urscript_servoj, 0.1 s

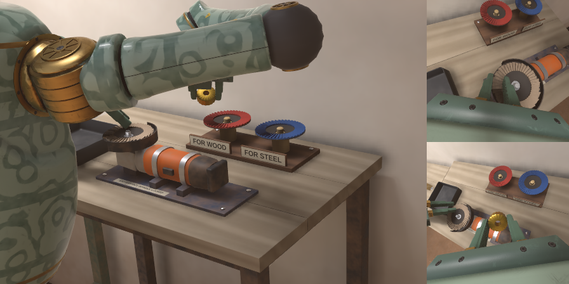R joints 116 61 -108 131 -125 59 -148, 478 -165 212, 48 39 -79, 53 -85 -9, 39. L joints 70 42 -75 126 -159 83 19, 473 70 118, 48 -39 -79, -64 -77 -1, 22. Torso joints 308. Base. Camera -576 -980 645, 74 56 -38, 58 -81 -7
servoj([2.0172, 1.0600, -1.8827, 2.2777, -2.1740, 1.0307, -2.5836]) # right
rq_move(165) # right
servoj([1.2150, 0.7256, -1.3142, 2.1937, -2.7797, 1.4409, 0.3351]) # left
rq_move(204) # left
set_torso([0.308])
set_base([0.000, 0.000, 0.0000])

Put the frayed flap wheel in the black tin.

servoj([2.0178, 1.0620, -1.8823, 2.2789, -2.1730, 1.0303, -2.5846]) # right
rq_move(189) # right
servoj([1.2359, 0.7233, -1.3054, 2.2024, -2.7636, 1.4612, 0.3329]) # left
rq_move(255) # left
set_base([0.000, 0.000, -0.0003])
